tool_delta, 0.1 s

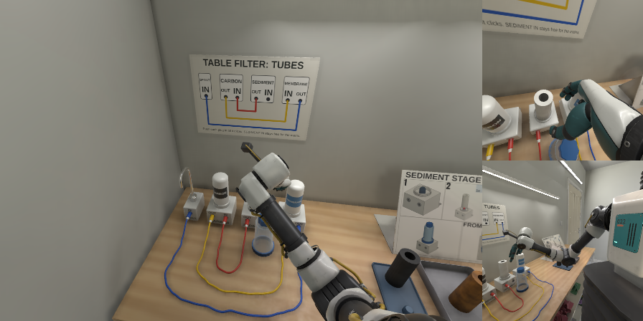R 81 499 595, -30 91 29, 70 0 72, 67, tips 15 6 124, 24 87 125, 6 88 126, -10 41 65, -21 39 58. Base. Head -36 33. Camera 725, 0 55 84, 100 0 0

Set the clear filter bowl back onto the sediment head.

R478480500508480481499t499500500i500501500m500500500r500500501l500500501 B500500500
